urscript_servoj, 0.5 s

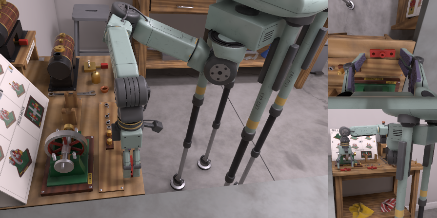R joints 56 107 -85 118 -73 86 -87, 647 35 38, 0 0 -100, 52 85 0, 86. Torso joints 591. Base. Camera 955 425 666, -56 -51 -65, -73 68 9
servoj([0.9798, 1.8645, -1.4882, 2.0535, -1.2702, 1.5056, -1.5180])
rq_move(71)
set_torso([0.591])
set_base([0.000, 0.000, 0.0000])

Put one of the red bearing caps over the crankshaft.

servoj([0.9758, 1.8461, -1.5198, 2.0657, -1.3017, 1.4841, -1.5090])
set_base([0.000, 0.000, -0.0001])
